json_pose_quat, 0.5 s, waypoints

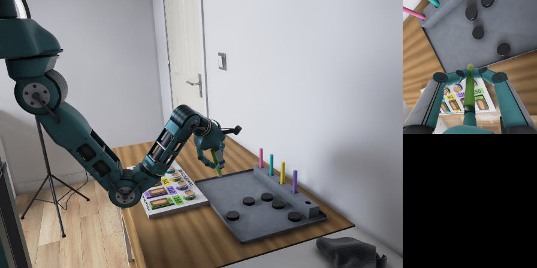R 550 18 160, 28 20 -94, -78 -52 -35, 7, tips 0 -10 152, 10 6 151, -11 7 153. Base. Camera 170 -941 618, 31 89 -32, 94 -34 -6
{"arm": {"position": [0.550, 0.018, 0.160], "rotation": [0.157, -0.869, 0.463, -0.080], "gripper": 0.007, "thumb": [0.000, -0.010, 0.152], "index": [0.010, 0.006, 0.151], "middle": [-0.011, 0.007, 0.153]}, "base": [0.000, 0.000, 0.000]}

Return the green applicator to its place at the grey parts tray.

{"arm": {"position": [0.709, -0.085, 0.185], "rotation": [0.130, -0.754, 0.635, -0.110], "gripper": 0.010, "thumb": [-0.002, 0.007, 0.142], "index": [-0.014, 0.000, 0.138], "middle": [0.017, -0.011, 0.130]}}
